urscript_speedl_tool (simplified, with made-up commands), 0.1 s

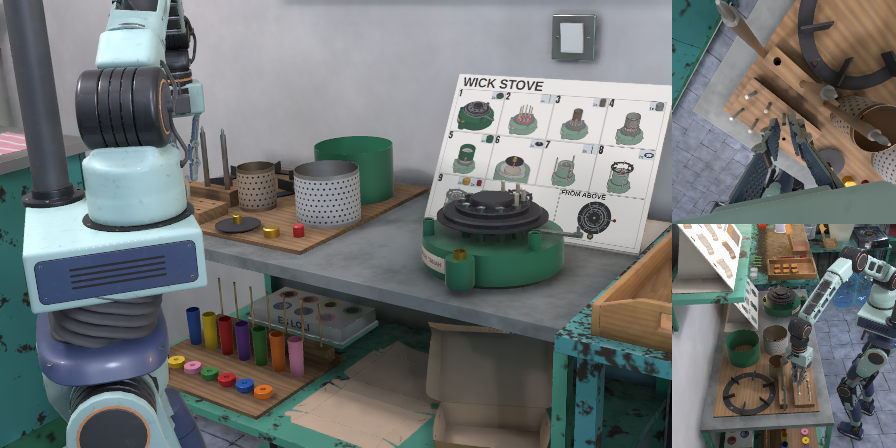R -332 454 1768, 0 100 0, 95 0 31, 17. Base. Camera 1408, -2 31 95, 100 5 0

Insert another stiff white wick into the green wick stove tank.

speedl(in_tool([0.000, 0.000, 0.000, 0.00, 0.00, 0.00]), a=5)
rq_move(254)
set_base([0.000, 0.000, 0.00])
